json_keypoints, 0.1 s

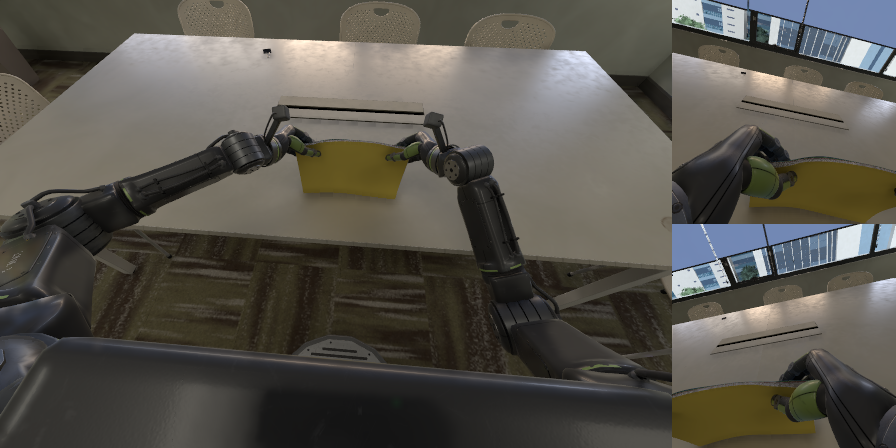R 598 -101 929, 25 69 -67, 94 -34 0, 6, tips 18 38 125, 21 54 123, 4 63 125, -13 64 122, -28 66 109. L 597 103 930, 26 -70 -67, -94 -34 0, 6, tips 18 -37 125, 21 -53 122, 4 -63 125, -13 -64 121, -28 -66 110. Base. Head 5 58. Camera 93 6 1378, 53 4 -85, 8 -100 0
{"right": {"points": [567.7, -184.1, 1009.3, 586.1, -96.4, 928.5, 610.3, -105.2, 928.5], "thumb": [18.3, 38.0, 125.0], "index": [20.8, 54.4, 123.0], "middle": [3.9, 63.1, 125.4], "ring": [-12.5, 63.6, 121.7], "little": [-27.7, 65.8, 109.3]}, "left": {"points": [565.9, 186.6, 1009.8, 584.6, 98.2, 929.7, 609.0, 107.2, 929.8], "thumb": [18.3, -37.3, 124.8], "index": [21.2, -53.1, 121.9], "middle": [4.0, -63.5, 125.4], "ring": [-12.6, -63.7, 121.4], "little": [-27.9, -65.8, 109.6]}, "base": [0.0, 0.0, 0.000], "head": [0.080, 1.005]}

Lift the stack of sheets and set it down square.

{"right": {"points": [567.7, -184.2, 1009.4, 588.8, -97.5, 928.6, 607.6, -104.3, 928.6], "thumb": [19.0, 40.6, 124.4], "index": [20.7, 49.9, 121.2]}, "left": {"points": [565.9, 186.7, 1009.9, 587.4, 99.4, 929.8, 606.2, 106.2, 929.9], "thumb": [18.8, -40.9, 124.0], "index": [20.6, -49.3, 120.2], "little": [-27.8, -65.8, 109.6]}, "head": [0.079, 1.003]}
